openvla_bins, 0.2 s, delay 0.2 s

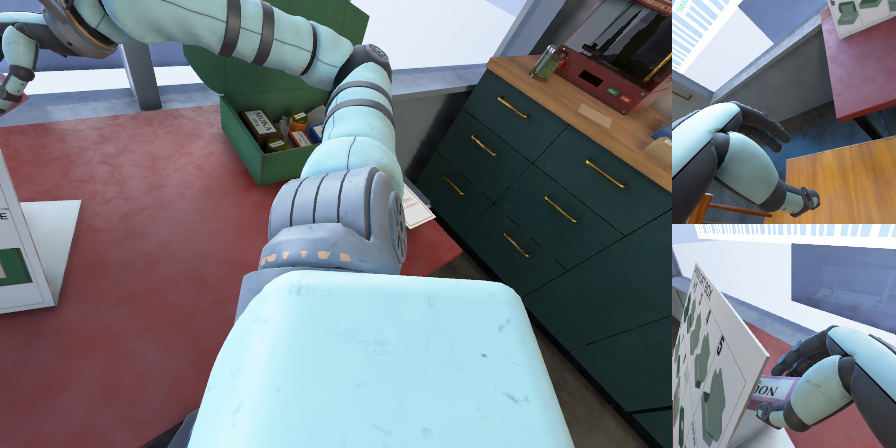R -381 -144 325, -55 83 7, -81 -55 20, 26, tips 11 18 104, 18 56 105, 3 56 105. L -401 374 -190, -24 61 75, 88 46 -9, 53, tips 13 -7 104, 18 -72 105, 3 -72 105. Base. Head -86 50. Camera 1264, 24 -61 -75

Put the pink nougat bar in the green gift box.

124 142 113 133 118 115 34 128 128 128 128 128 128 128 128 128 128 128 128 128 128 128 166 128 128 128 128 128 128 128 128 128 128 128 128 128 128
